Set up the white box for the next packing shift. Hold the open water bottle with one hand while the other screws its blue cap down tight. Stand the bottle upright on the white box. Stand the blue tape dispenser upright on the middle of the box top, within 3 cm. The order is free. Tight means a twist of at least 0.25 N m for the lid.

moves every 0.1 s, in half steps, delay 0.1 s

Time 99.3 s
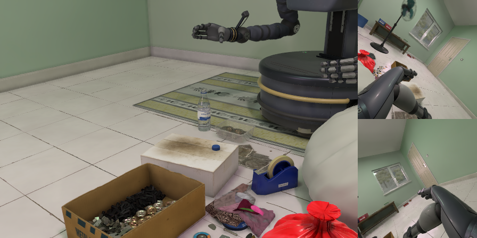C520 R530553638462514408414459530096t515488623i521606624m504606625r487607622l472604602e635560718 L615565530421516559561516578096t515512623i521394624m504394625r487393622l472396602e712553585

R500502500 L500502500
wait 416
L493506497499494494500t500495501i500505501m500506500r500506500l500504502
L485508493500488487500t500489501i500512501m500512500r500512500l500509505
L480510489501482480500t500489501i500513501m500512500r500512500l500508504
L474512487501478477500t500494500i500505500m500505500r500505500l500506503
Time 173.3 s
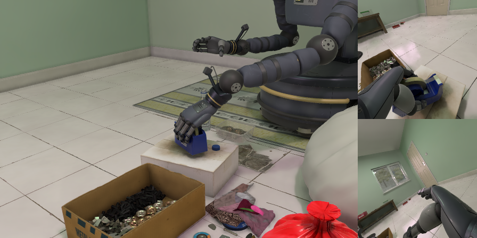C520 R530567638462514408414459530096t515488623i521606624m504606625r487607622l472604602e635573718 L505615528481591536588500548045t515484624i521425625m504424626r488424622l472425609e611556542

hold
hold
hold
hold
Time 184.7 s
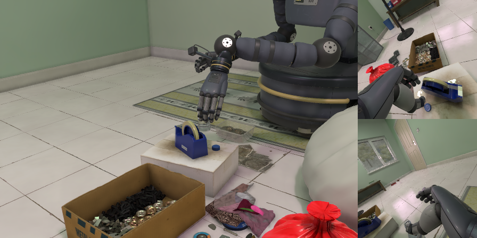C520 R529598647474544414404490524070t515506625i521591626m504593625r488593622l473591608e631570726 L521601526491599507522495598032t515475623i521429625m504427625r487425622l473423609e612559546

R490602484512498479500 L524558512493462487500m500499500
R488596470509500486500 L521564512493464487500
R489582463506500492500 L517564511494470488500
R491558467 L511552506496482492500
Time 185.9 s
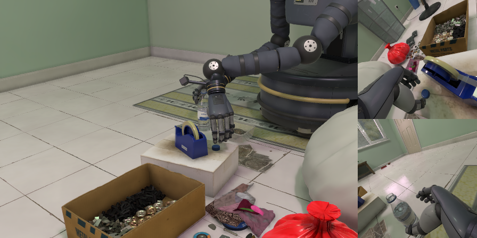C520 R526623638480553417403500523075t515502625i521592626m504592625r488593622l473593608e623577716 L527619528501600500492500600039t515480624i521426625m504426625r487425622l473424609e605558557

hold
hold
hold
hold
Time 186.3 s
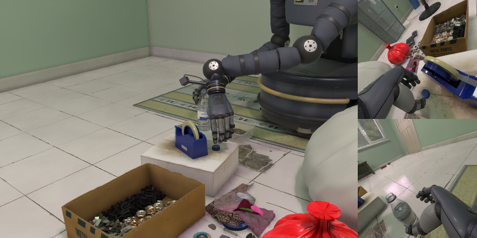C520 R526623638480553417403500523075t515502625i521592626m504592625r488593622l473593608e623577716 L527619528501600500492500600039t515480624i521426625m504426625r487425622l473424609e605558557

hold
hold
hold
hold
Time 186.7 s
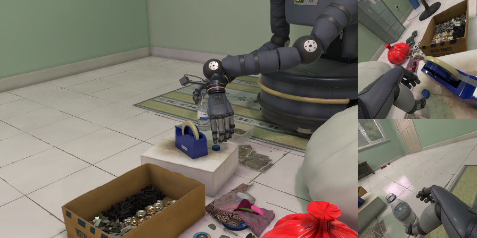C520 R526623638480553417403500523075t515502625i521592626m504592625r488593622l473593608e623578716 L527619528501600500492500600039t515480624i521426625m504426625r487425622l473424609e605558557

hold
hold
hold
hold
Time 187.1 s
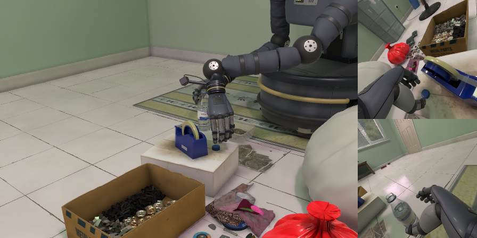C520 R526623638480553417403500523075t515502625i521592626m504592625r488593622l473593608e623577716 L527619528501600500492500600039t515480624i521426625m504426625r487425622l473424609e605558557

hold
hold
hold
hold
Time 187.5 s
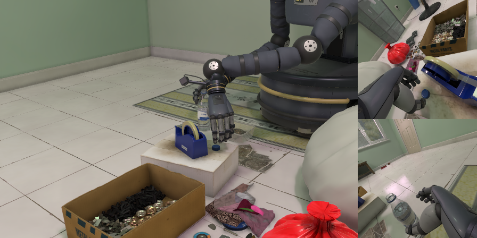C520 R526623638480553417403500523075t515502625i521592626m504592625r488593622l473593608e623577716 L527619528501600500492500600039t515480624i521426625m504426625r487425622l473424609e605558557

hold
hold
hold
hold
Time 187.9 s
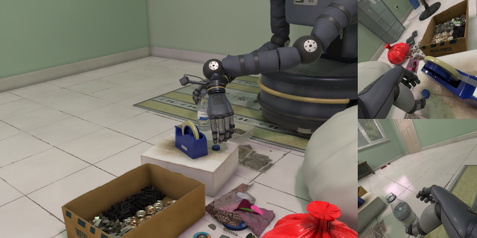C520 R526623638480553417403500523075t515502625i521592626m504592625r488593622l473593608e623577716 L527619528501600500492500600039t515480624i521426625m504426625r487425622l473424609e605558557

hold
hold
hold
hold
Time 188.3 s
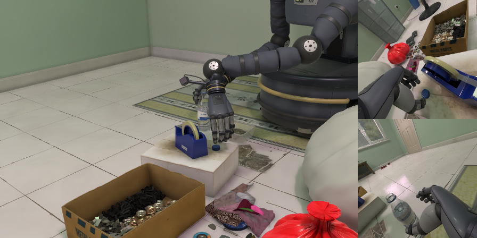C520 R526623638480553417403500523075t515502625i521592626m504592625r488593622l473593608e623577716 L527619528501600500492500600039t515480624i521426625m504426625r487425622l473424609e605558557

hold
hold
hold
hold
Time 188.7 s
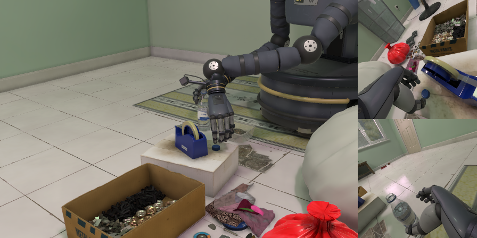C520 R526623638480553417403500523075t515502625i521592626m504592625r488593622l473593608e623577716 L527619528501600500492500600039t515480624i521426625m504426625r487425622l473424609e605558557

hold
hold
hold
hold
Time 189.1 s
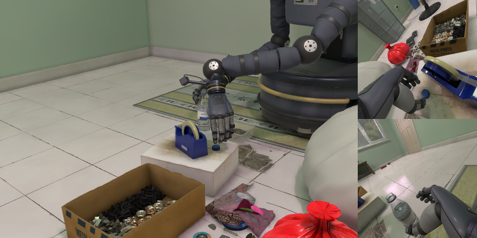C520 R526623638480553417403500523075t515502625i521592626m504592625r488593622l473593608e623577716 L527619528501600500492500600039t515480624i521426625m504426625r487425622l473424609e605558557

hold
hold
hold
hold
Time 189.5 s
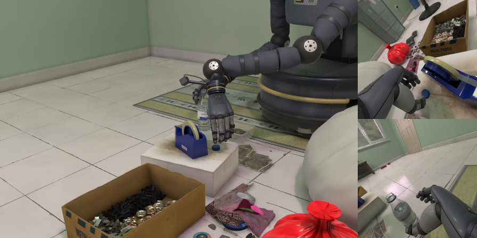C520 R526623638480553417403500523075t515502625i521592626m504592625r488593622l473593608e623577716 L527619528501600500492500600039t515480624i521426625m504426625r487425622l473424609e605558557

hold
hold
hold
hold
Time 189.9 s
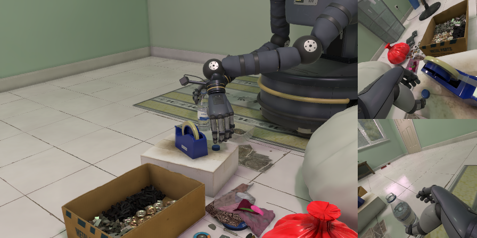C520 R526623638480553417403500523075t515502625i521592626m504592625r488593622l473593608e623577716 L527619528501600500492500600039t515480624i521426625m504426625r487425622l473424609e605558557

hold
hold
hold
hold
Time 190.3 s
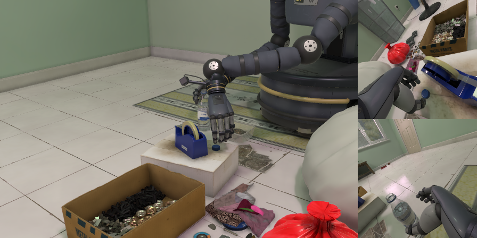C520 R526623638480553417403500523075t515502625i521592626m504592625r488593622l473593608e623577716 L527619528501600500492500600039t515480624i521426625m504426625r487425622l473424609e605558557

hold
hold
hold
hold
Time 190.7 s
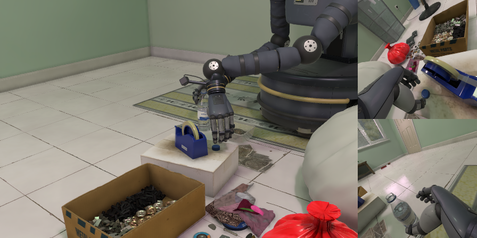C520 R526623638480553417403500523075t515502625i521592626m504592625r488593622l473593608e623577716 L527619528501600500492500600039t515480624i521426625m504426625r487425622l473424609e605558557

hold
hold
hold
hold
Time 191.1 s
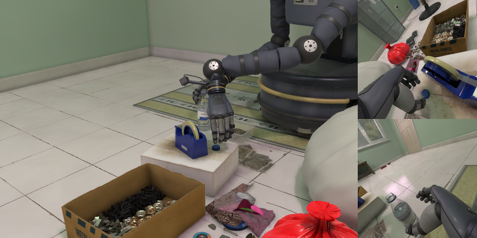C520 R526623638480553417403500523075t515502625i521592626m504592625r488593622l473593608e623577716 L527619528501600500492500600039t515480624i521426625m504426625r487425622l473424609e605558557

hold
hold
hold
hold
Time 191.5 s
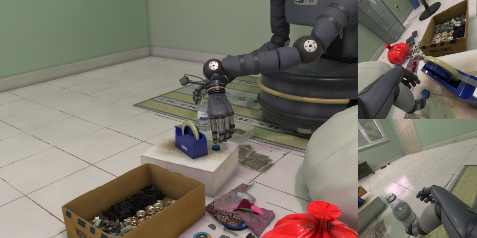C520 R526623638480553417403500523075t515502625i521592626m504592625r488593622l473593608e623577716 L527619528501600500492500600039t515480624i521426625m504426625r487425622l473424609e605558557

hold
hold
hold
hold
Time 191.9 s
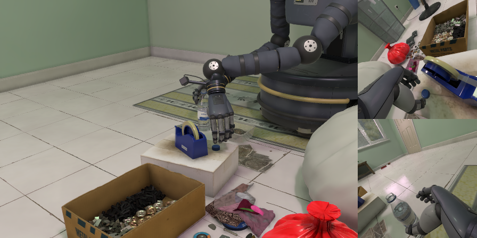C520 R526623638480553417403500523075t515502625i521592626m504592625r488593622l473593608e623577716 L527619528501600500492500600039t515480624i521426625m504426625r487425622l473424609e605558557

hold
hold
hold
hold
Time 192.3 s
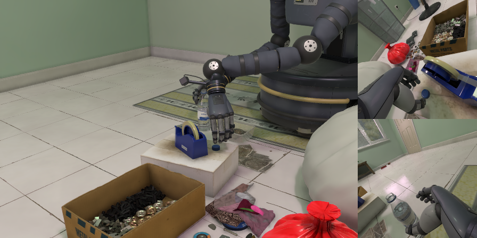C520 R526623638480553417403500523075t515502625i521592626m504592625r488593622l473593608e623577716 L527619528501600500492500600039t515480624i521426625m504426625r487425622l473424609e605558557

hold
hold
hold
hold
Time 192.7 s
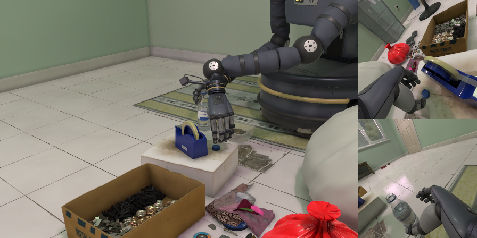C520 R526623638480553417403500523075t515502625i521592626m504592625r488593622l473593608e623577716 L527619528501600500492500600039t515480624i521426625m504426625r487425622l473424609e605558557

hold
hold
hold
hold
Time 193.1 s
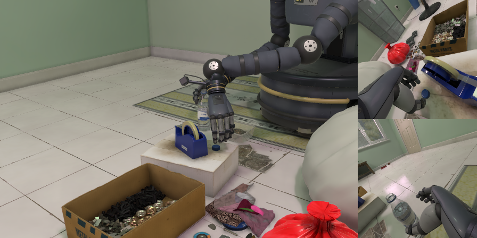C520 R526623638480553417403500523075t515502625i521592626m504592625r488593622l473593608e623577716 L527619528501600500492500600039t515480624i521426625m504426625r487425622l473424609e605558557

hold
hold
hold
hold
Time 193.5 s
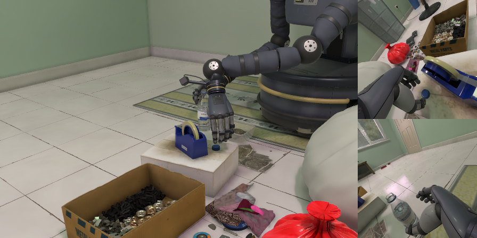C520 R526623638480553417403500523075t515502625i521592626m504592625r488593622l473593608e623577716 L527619528501600500492500600039t515480624i521426625m504426625r487425622l473424609e605558557

hold
hold
hold
hold
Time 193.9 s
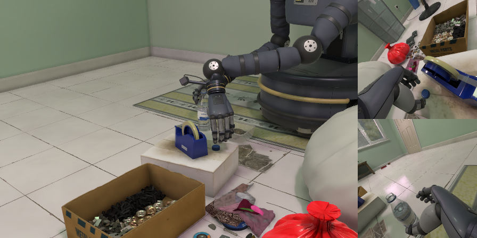C520 R526623638480553417403500523075t515502625i521592626m504592625r488593622l473593608e623577716 L527619528501600500492500600039t515480624i521426625m504426625r487425622l473424609e605558557

hold
hold
hold
hold
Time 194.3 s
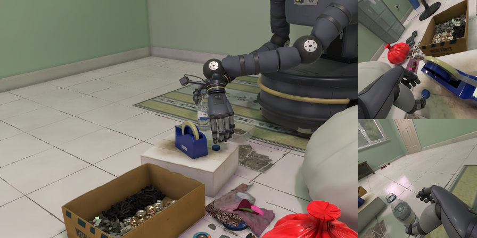C520 R526623638480553417403500523075t515502625i521592626m504592625r488593622l473593608e623577716 L527619528501600500492500600039t515480624i521426625m504426625r487425622l473424609e605558557

hold
hold
hold
hold
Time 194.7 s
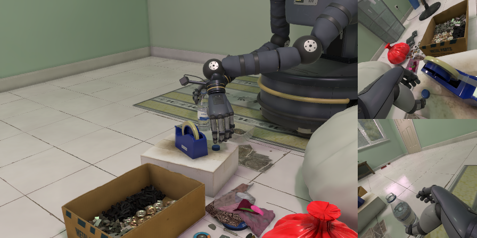C520 R526623638480553417403500523075t515502625i521592626m504592625r488593622l473593608e623577716 L527619528501600500492500600039t515480624i521426625m504426625r487425622l473424609e605558557

hold
hold
hold
hold
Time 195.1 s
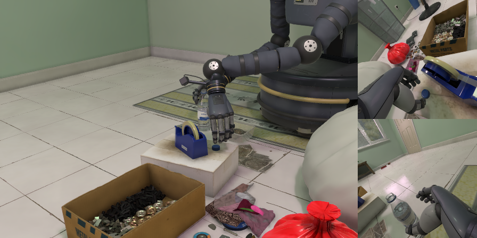C520 R526623638480553417403500523075t515502625i521592626m504592625r488593622l473593608e623577716 L527619528501600500492500600039t515480624i521426625m504426625r487425622l473424609e605558557

hold
hold
hold
hold
